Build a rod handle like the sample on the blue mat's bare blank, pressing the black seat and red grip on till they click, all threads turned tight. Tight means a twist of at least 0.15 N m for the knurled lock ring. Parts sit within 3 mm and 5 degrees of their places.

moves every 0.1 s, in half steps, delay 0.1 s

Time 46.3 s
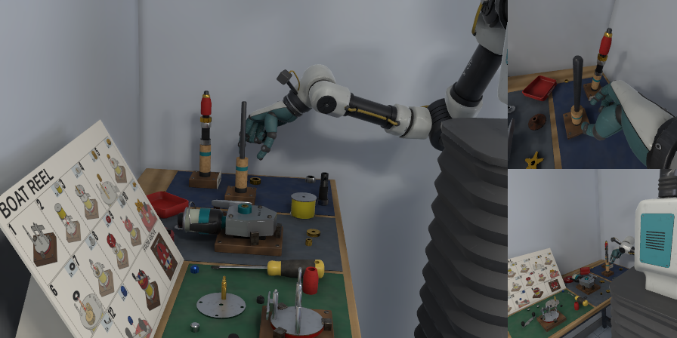C518 R502604610469589467427500568026t515518624i515576626m506544573r490540563l478540558e614582607

Rr500500502
Rt500499500i500501500m500500501
Rt500493501i501509501m499501511
Rt500482502i504520501m499513534
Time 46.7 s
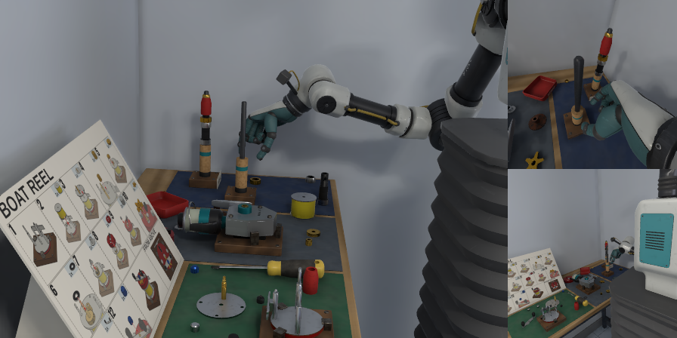C518 R502604609469589467427500568027t515518624i515577626m506544575r490540565l478540559e614582606

Rt500475500i507524499m498544547r500500501
Rt500478498i505517498m500557536
Ri504510498m501541514l501499500
Rm502523501
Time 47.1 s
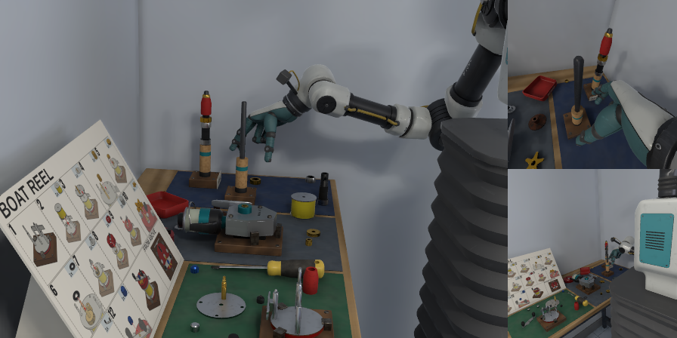C518 R502604610469589467427500568092t515491624i522603625m505592626r490540566l478540559e614582606

hold
hold
R515496500501502498500t500511502i500488501m500489500
R528494505505502495500t500516502
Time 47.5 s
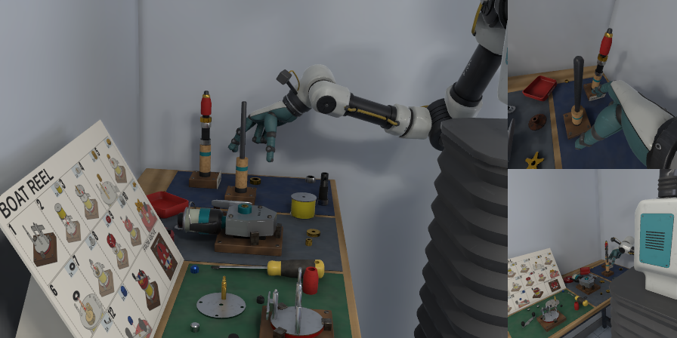C518 R502604610469589467427500568096t515489623i523604625m506605626r490540566l479539559e614582606

R541488516510504489500t500514501i500489500m500489500
R549482525517506485500t500509499i500491499m500489499
R553484522520510481500t500508499i500490499m500488499
R555494507523514476500t500511500i500489500m500488500
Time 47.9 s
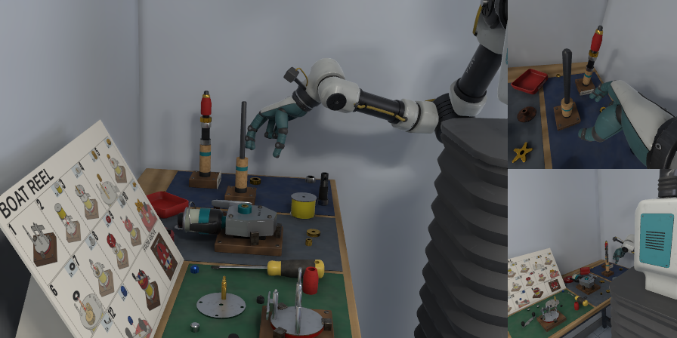C518 R511602614475594475429500571066t515506625i523587625m506588625r490540566l479539559e618580611

R566502484521514476500t500512500i501487500m500488500
R580506464521508476500t500511500i500488500m500488500
R592506456519500479500t500508500i500495500m500495500
R597504457516492482500t500502500i500497500m500496500
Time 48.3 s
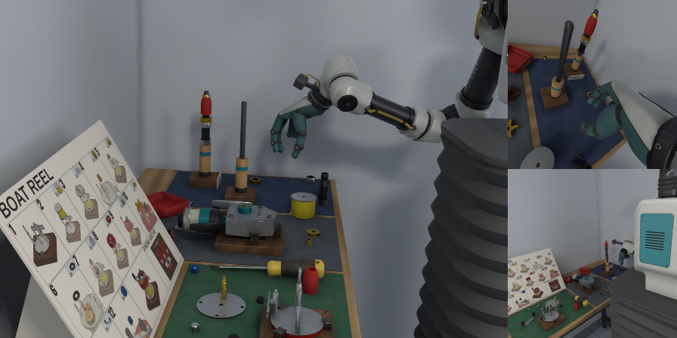C518 R525603611488599491435500576037t515520624i524572625m506572625r490540566l479539559e621584604

R592506463513488484500t500499500i500501500m500500501
R577510470511486487500t500503499i500497500m500497500r500501499
R554514478508488490500t500502500i500499500m500499500r500501500
R535516485504492493500t500505499i500498500m500498499
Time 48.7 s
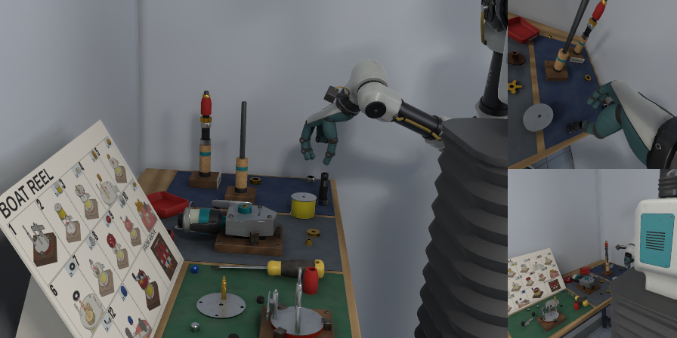C518 R542605605498600499429499570033t515522624i524570625m506570625r490540566l479539559e633588595

R516510492t500501500i500501500m500501500
Rm500501500
hold
Rt500499500
hold
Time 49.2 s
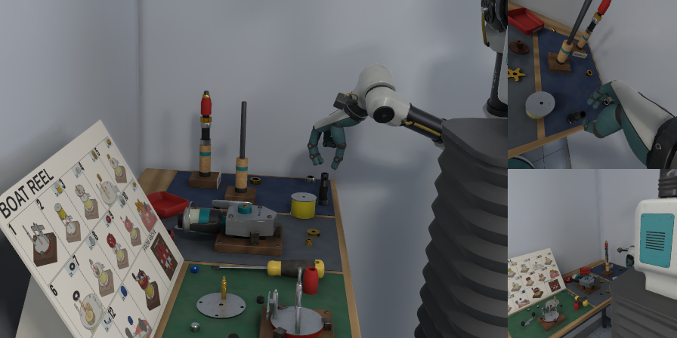C518 R546607604500600500427500569032t515524624i524571625m506571625r490541566l479539559e638588593

hold
hold
R497500497
hold
R497498497
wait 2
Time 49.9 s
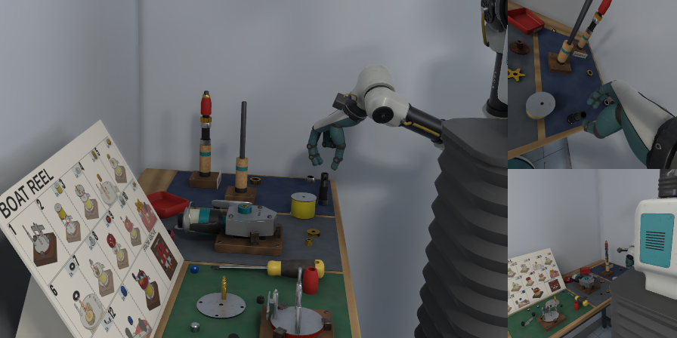C518 R546607604500600500427500569033t515523624i524571625m506571625r490541566l479539559e638588592

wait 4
R498512492
R497528488
R500544490
R500548494t500504500i500495500m500495500
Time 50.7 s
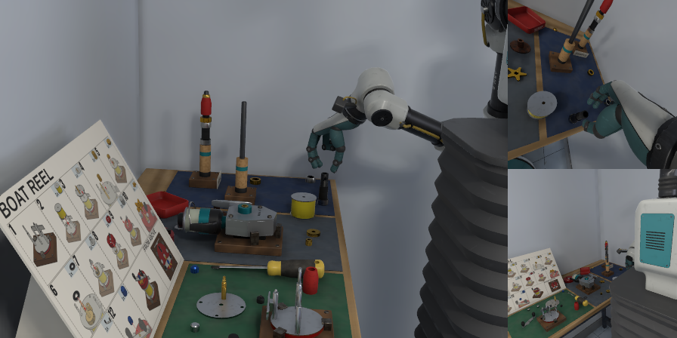C518 R545610603500600500427500569033t515523624i524571625m506571625r490541566l479539559e638589589

R501542498
R500528498i500495500m500495500
R498514499t500503500i500495500m500495500
Rt500503500i500495500m500495500
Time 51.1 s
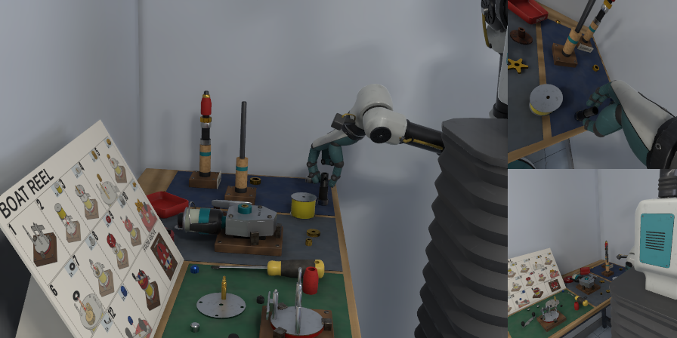C518 R546618603500600500427500569024t515527624i524566625m506566625r490541566l479539559e641590586

Rt500503500i500495500m500495500
Rt500503500i500495500m500495500
Rt500503500i500495500m500495500
Rt500504500i500495500m500495500
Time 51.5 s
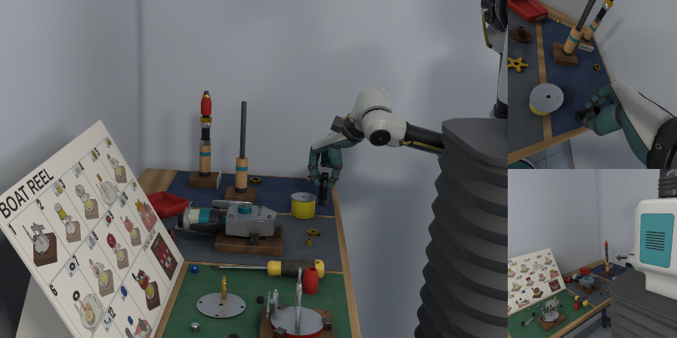C518 R545619603500600500427500569014t515530624i524560626m506559625r490541566l479539559e641590586

Rt499500500i500498500m500499500
Rt500507498i499497498m500497498r500500499
Rt501514496i499495498m500495497r500500497l500500498
R497492503t502518494i498493497m499492496l501500497
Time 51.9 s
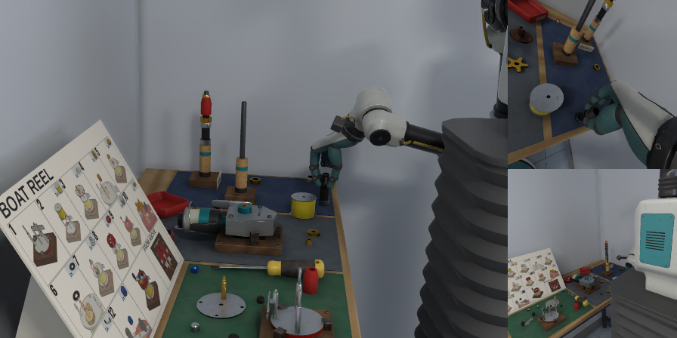C518 R545619603500600500427500569012t515530624i524557625m506557626r490541566l479539559e641590586

R492480510500498500500r500500497
R477470524500496500500t502516495i498491497m499490495r500500497l501501497
R459468541500494500500r500500497
R442472541r500500497l500500498
